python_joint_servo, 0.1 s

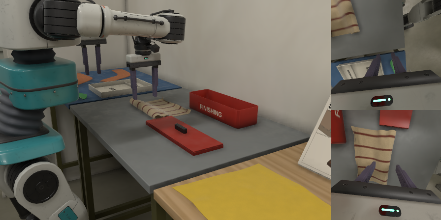R joints 83 11 -91 85 -97 87 -4, 457 4 70, 0 0 -100, -98 21 0, 76. L joints 90 65 -87 126 -88 92 140, 363 258 143, 0 0 -100, -98 20 -1, 40. Torso joints 362. Base. Camera -275 -1025 408, 60 74 -31, 77 -63 -1
right.servo_j([1.447, 0.185, -1.594, 1.477, -1.692, 1.513, -0.066])
right.gripper.move(0.076)
left.servo_j([1.574, 1.127, -1.520, 2.201, -1.541, 1.609, 2.441])
left.gripper.move(0.040)
torso.move(0.362)
base.move(0.000, 0.000, 0.000)

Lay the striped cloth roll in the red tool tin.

right.servo_j([1.440, 0.182, -1.598, 1.463, -1.694, 1.507, -0.081])
left.servo_j([1.574, 1.123, -1.521, 2.196, -1.540, 1.612, 2.441])
